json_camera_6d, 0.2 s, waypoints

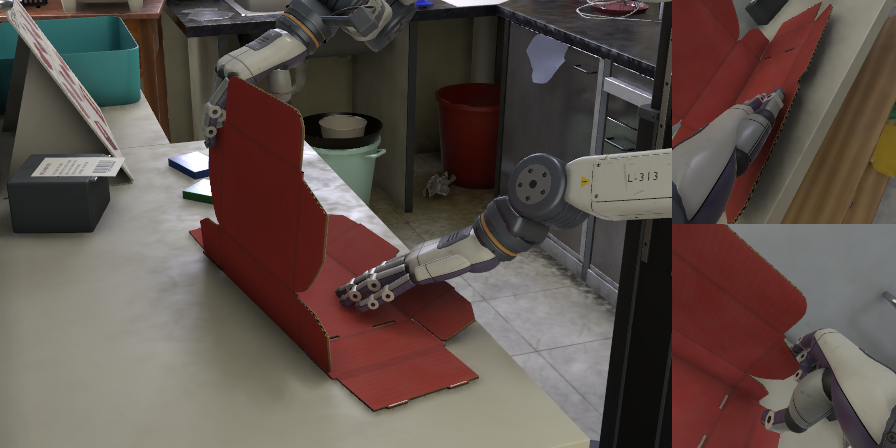R -113 -103 1185, -18 94 29, -85 0 -52, 47, tips 15 4 124, 15 89 124, 6 44 74, -10 40 66, -22 39 60. L 111 115 1137, -10 90 42, 95 21 -21, 30, tips 55 -104 74, 27 -143 97, 5 -155 101, -17 -144 98, -39 -121 88. Base. Camera 1311, 0 -92 -39
{"right": {"position": [-0.113, -0.103, 1.185], "rotation": [0.489, 0.343, -0.802, -0.853, -0.005, -0.522], "gripper": 0.047, "thumb": [0.015, 0.004, 0.124], "index": [0.015, 0.089, 0.124], "middle": [0.006, 0.044, 0.074], "ring": [-0.010, 0.040, 0.066], "little": [-0.022, 0.039, 0.060]}, "left": {"position": [0.111, 0.115, 1.137], "rotation": [0.279, -0.376, 0.884, 0.955, 0.206, -0.213], "gripper": 0.030, "thumb": [0.055, -0.104, 0.074], "index": [0.027, -0.143, 0.097], "middle": [0.005, -0.155, 0.101], "ring": [-0.017, -0.144, 0.098], "little": [-0.039, -0.121, 0.088]}, "base": [0.000, 0.000, 0.000]}

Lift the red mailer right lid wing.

{"right": {"position": [-0.075, -0.093, 1.212], "rotation": [0.486, 0.344, -0.803, -0.788, -0.225, -0.573], "gripper": 0.046, "thumb": [0.014, 0.004, 0.124], "index": [0.015, 0.086, 0.124], "middle": [0.006, 0.044, 0.074], "ring": [-0.010, 0.040, 0.065], "little": [-0.021, 0.039, 0.060]}, "left": {"position": [0.113, 0.121, 1.138], "rotation": [0.278, -0.378, 0.883, 0.959, 0.169, -0.229], "gripper": 0.015, "thumb": [0.056, -0.104, 0.074], "index": [0.027, -0.143, 0.096], "middle": [0.005, -0.143, 0.112], "ring": [-0.017, -0.143, 0.099], "little": [-0.040, -0.123, 0.085]}, "base": [0.000, 0.000, 0.000]}
